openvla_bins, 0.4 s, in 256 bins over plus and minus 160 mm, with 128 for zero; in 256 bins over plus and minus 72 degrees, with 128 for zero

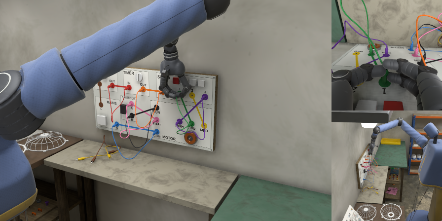R 43 -60 1452, 12 88 46, -87 -13 47, 0, tips 0 -13 158, 15 1 159, -15 11 161. Base. Camera 1526, -1 -96 -29

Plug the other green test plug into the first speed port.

130 127 132 128 128 128 0 128 128 128 128 128 128 128 128 128 128 128 128
